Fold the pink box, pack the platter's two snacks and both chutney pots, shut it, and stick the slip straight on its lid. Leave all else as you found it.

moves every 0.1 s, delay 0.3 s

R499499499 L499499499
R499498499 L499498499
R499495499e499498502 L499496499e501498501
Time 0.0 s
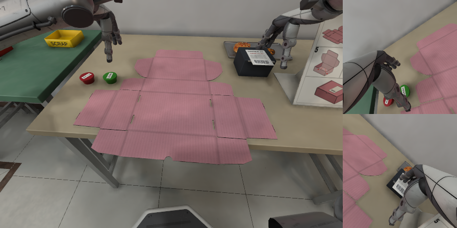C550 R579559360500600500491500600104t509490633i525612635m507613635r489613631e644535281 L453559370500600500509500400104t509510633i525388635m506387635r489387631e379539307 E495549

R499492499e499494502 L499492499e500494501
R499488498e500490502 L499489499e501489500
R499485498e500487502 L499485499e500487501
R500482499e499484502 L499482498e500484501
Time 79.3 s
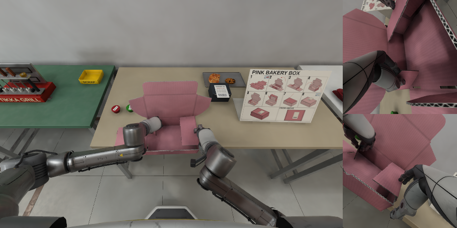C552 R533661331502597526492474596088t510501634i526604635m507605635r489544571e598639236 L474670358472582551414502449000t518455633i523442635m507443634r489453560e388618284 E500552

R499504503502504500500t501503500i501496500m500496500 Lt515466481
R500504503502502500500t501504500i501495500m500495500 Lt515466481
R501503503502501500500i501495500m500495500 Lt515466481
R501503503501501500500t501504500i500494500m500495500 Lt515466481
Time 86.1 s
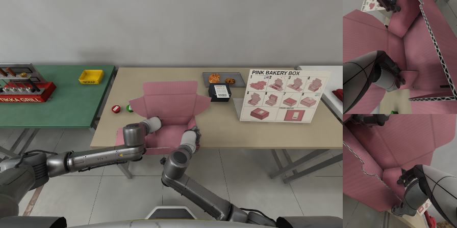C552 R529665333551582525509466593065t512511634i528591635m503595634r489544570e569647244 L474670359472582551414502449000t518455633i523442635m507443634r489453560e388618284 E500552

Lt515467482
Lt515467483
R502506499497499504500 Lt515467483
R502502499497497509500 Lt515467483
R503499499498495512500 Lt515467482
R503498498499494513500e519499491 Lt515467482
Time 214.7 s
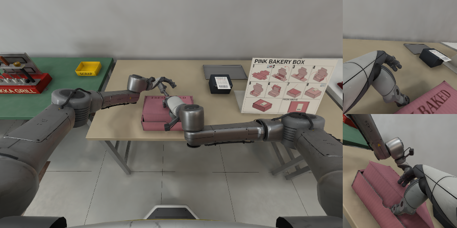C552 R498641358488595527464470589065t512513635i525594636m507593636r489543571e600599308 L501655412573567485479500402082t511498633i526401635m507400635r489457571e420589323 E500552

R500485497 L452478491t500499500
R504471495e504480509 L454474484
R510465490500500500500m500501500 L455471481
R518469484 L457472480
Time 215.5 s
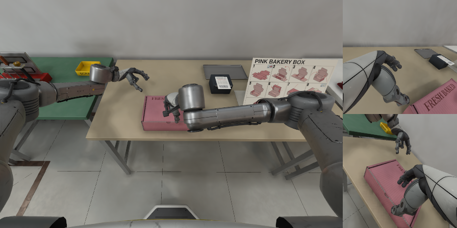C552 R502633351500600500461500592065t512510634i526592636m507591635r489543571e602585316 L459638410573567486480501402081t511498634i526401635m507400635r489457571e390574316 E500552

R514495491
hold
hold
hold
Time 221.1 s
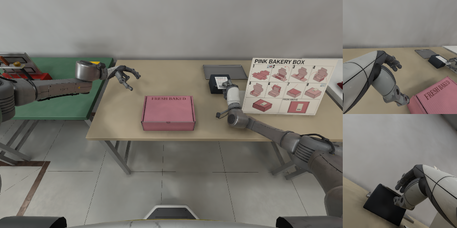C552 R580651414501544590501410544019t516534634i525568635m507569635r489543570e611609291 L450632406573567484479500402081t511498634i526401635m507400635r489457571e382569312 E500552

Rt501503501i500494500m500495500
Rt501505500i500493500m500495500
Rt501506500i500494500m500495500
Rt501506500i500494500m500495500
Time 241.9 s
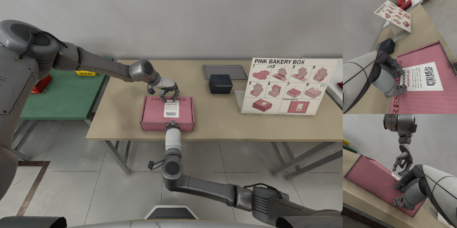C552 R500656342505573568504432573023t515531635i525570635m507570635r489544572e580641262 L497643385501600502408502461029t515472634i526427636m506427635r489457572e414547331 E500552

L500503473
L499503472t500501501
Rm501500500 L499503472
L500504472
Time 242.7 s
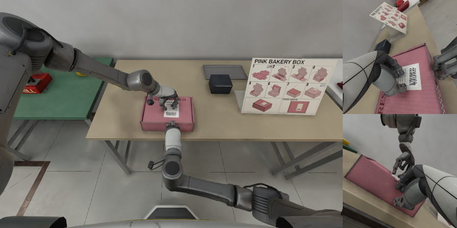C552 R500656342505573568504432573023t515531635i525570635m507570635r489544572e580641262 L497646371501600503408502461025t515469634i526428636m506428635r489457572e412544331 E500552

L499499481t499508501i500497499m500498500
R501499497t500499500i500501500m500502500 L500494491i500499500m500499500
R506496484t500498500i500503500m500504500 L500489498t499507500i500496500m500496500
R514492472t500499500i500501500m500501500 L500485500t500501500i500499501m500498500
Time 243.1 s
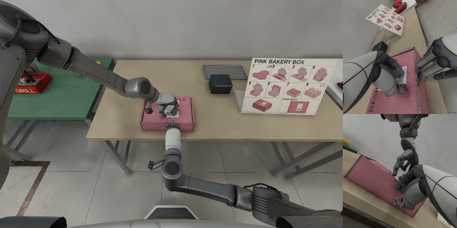C552 R500656342504573568504432573023t515531635i525570635m507570636r489544572e580641262 L497646361501600503408502461027t515470634i526427635m506427635r489457572e413538331 E500552

R525488475t499496500i500504500m500503500e525497485 L500478503t500501499i500496500m500495500
R534485485t500499500i500501500m500500499e533491491 L501471508t500499499i500498500m500498500
R539484493t499496500i500504500m500503500e537488493 L501469511t500502500i500495500m500495500
R541484496t500499500i501500500m500500499e538486493 L498470511t500501500i500498500m500499500
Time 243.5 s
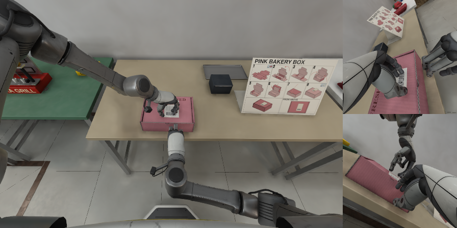C552 R504654335504573568504432573027t515529635i525572635m507573636r489544572e583642257 L496641360501600503408502461037t514477635i526424635m506424635r489457572e412534330 E500552

R541483496t499496500i500504500m500504500e538484493 L479481505t499504500i500496500m500496500
R541482496t500499500i500501500m500501500e538481492 L459492498t500501500i500499500m500499500e459506484
R540483496t499496500i500504500m500504501e538479492 L449498494t499504500i500496500m500496500
R539483496t500499500i500501500m500501500e538476491 L448499495t500501500i500499500m500499500
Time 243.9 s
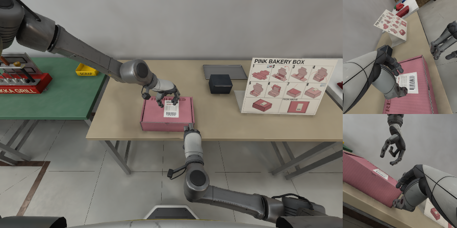C552 R520647332504574568504432574032t515526635i526575635m507575635r489544572e598637253 L495629365501600503408502461042t514478634i526420635m506420635r489457572e410526328 E500552

R541482496t499496500i500504500m500504500e538473490 L448499494t499504500i500496500m500496500
R539484496t499494500i500506500m500506500e535472490 L450499494t500501500i500499500m500499500
R524490497t499493500i500507500m500507500e521482494 L450499495t499504500i500496500m500496500
R508496498e505495499 L453499495t499505500i500495500m500495500
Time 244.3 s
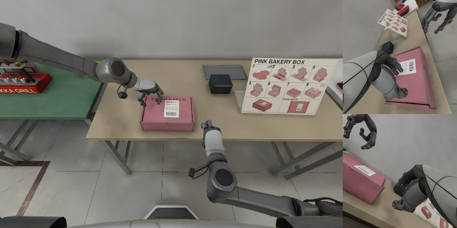C552 R539640330504574568503432574038t514524635i526578636m507578635r489544572e616628249 L474628363502600503408503461048t513481634i526417635m507417635r489457572e392528319 E500552

Re499501502 L470499497
L489500498
hold
hold
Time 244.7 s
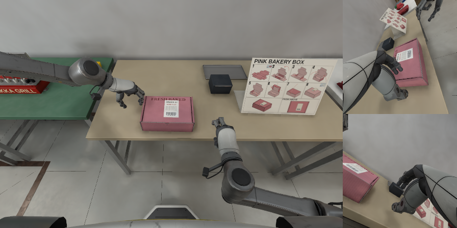C552 R547636330504573568504432573052t513517635i526585636m507585635r489544572e626619246 L453627362502600503408503461057t513486634i526412635m507412635r489457572e374532307 E500552

hold
hold
hold
L500499499
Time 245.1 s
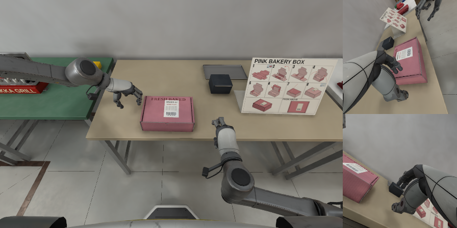C552 R547636330504573568504432573052t513517635i526585636m507585635r489544572e626620246 L452627362501600503408502461060t512487634i526411635m507411635r489457572e372533305 E500552

hold
hold
hold
hold
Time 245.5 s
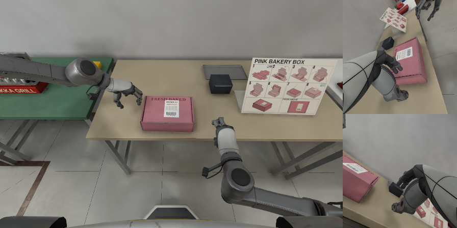C552 R547636330504573568504432573052t513517635i526585636m507585635r489544572e626620246 L453627362501600503408502461060t512487634i526411635m507411635r489457572e373533305 E500552

hold
hold
hold
hold
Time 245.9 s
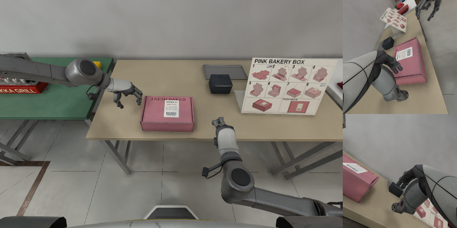C552 R547636330504573568504432573052t513517635i526585636m507585635r489544572e626620246 L452627362501600503408502461060t512487634i526411635m507411635r489457572e373532305 E500552

hold
hold
hold
hold
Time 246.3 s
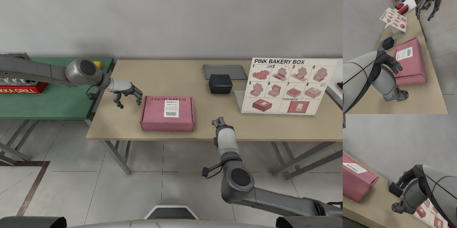C552 R547636330504573568504432573052t513517635i526585636m507585635r489544572e626620246 L452627362501600503408502461060t512487634i526411635m507411635r489457572e373532305 E500552

done
